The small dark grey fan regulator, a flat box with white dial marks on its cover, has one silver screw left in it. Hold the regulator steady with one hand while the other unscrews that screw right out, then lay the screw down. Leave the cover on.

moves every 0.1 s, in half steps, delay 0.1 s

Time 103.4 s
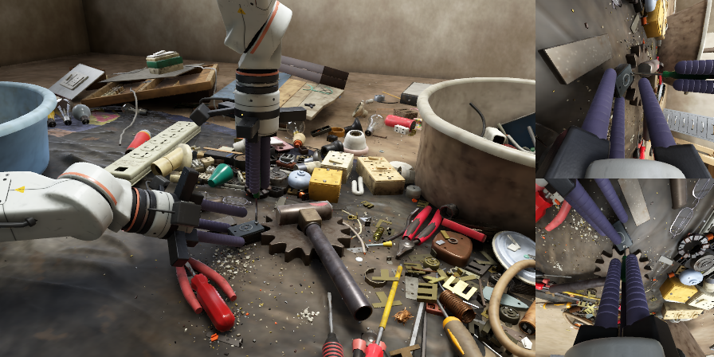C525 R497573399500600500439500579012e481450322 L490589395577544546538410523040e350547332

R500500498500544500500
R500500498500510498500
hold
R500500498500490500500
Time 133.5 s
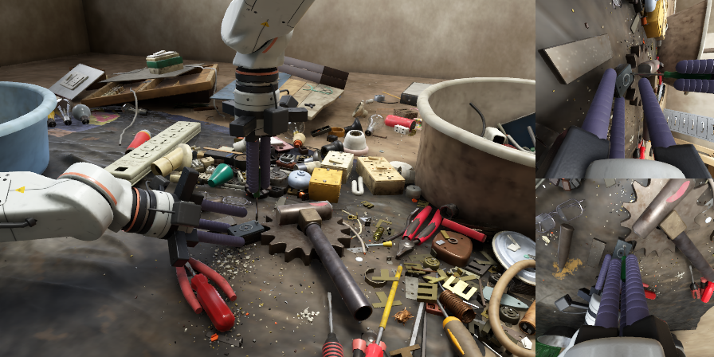C525 R497573399500600500599500511011e515465314 L490589395577544546538410523040e350547332

R500500500500588500500
R500500500500590500500
R500500500500590500500
R500498498500590500500
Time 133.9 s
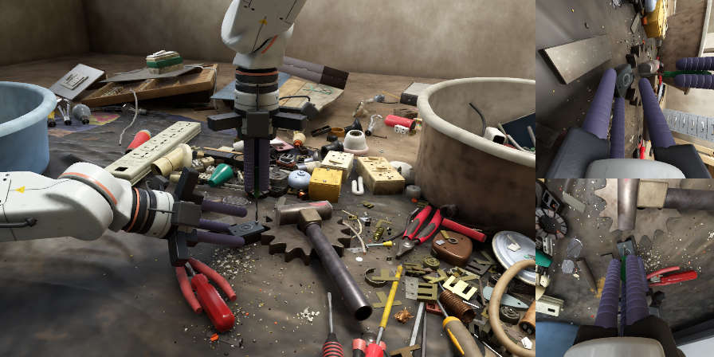C525 R497573399500600500580500439012e511460315 L490589395577544546538410523040e350547332

R498498498500590500500
R500498500500590500500
R500498500500592500500
R500498500500594500500e482492504
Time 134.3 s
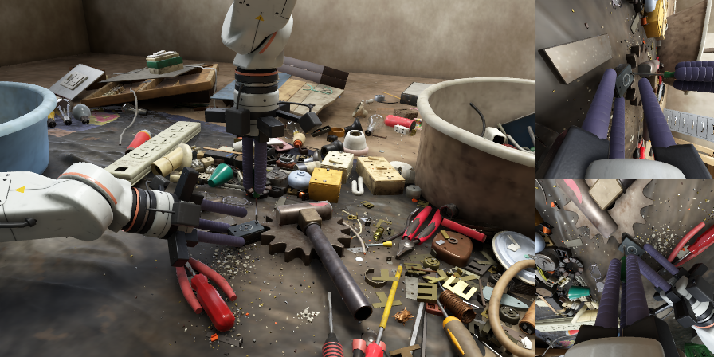C525 R497573399500600500531500405012e507457316 L490589395577544546538410523040e350547332

R500498500500594500500
R500498500500594500500
R500498500500594500500
R500498500500594500500
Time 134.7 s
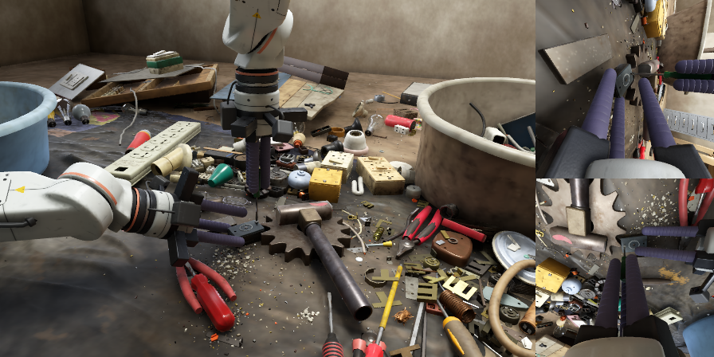C525 R497573399500600500460500408012e502454318 L490589395577544546538410523040e350547332

R500498498500594500500
R500498500500594500500
R500498500500594500500
R500498500500594500500
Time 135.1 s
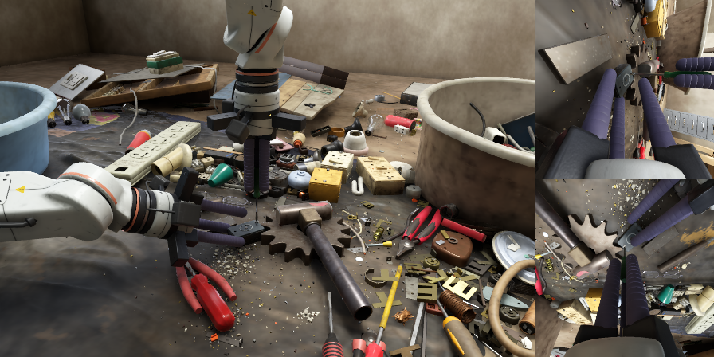C525 R497573399500600500410500457012e495452319 L490589395577544546538410523040e350547332

R500498500502594500500
R500498500500594500500
R500498500500594500500
R500498498500594498500
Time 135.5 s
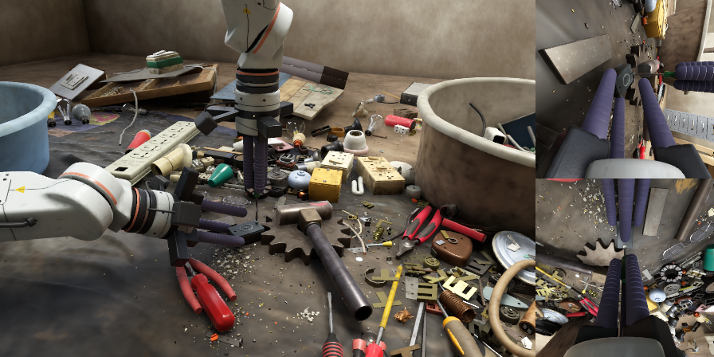C525 R497573399500600500404500528012e489450321 L490589395577544546538410523040e350547332

R500498498500594500500
R500498500500592500500
R500498500500580500490
R498500500500544500500
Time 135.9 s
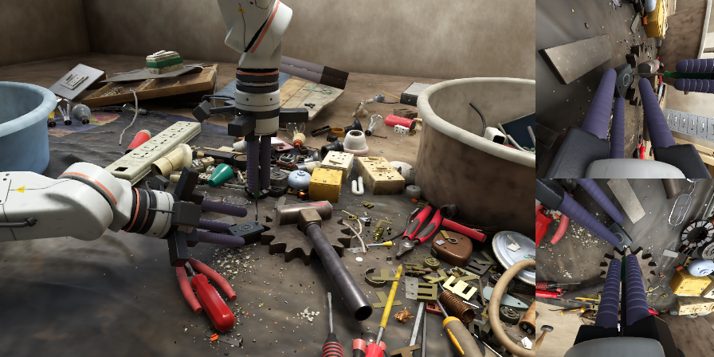C525 R497573399500600500446500584012e482450322 L490589395577544546538410523040e350547332

hold
hold
R500500500502490500500
R502500500502456500500
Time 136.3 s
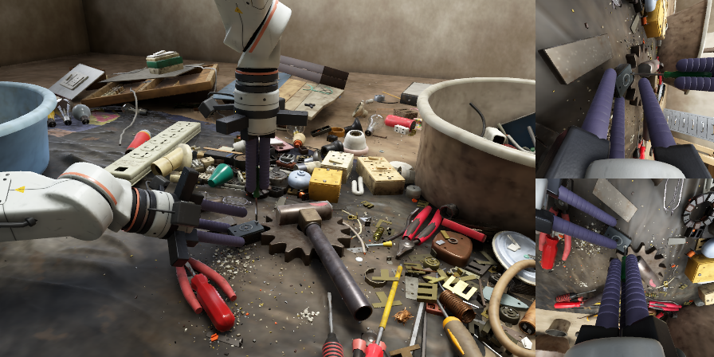C525 R497573399500600500462500593010e481450322 L490589395577544546538410523040e350547332

R500500500500422500500
R500500498500408500500
R500500498500406500500
R500500500500406502500
